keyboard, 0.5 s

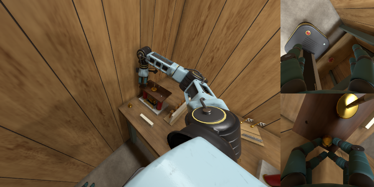R 24 439 545, 0 100 0, -22 0 -98, 21, tips 18 -18 131, 19 19 131, -19 8 128, -19 -7 128. L -253 664 -57, 21 92 33, 4 -34 94, 112, tips 19 66 131, 19 -66 131, -19 -66 131, -19 66 131. Base. Head -42 45. Camera 1374, 0 71 71, 100 0 0

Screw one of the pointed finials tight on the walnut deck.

R> d7 r1 s16 q54 z10 thumb 0 -5 1 index 0 4 0 middle 0 15 3 ring 0 -15 4
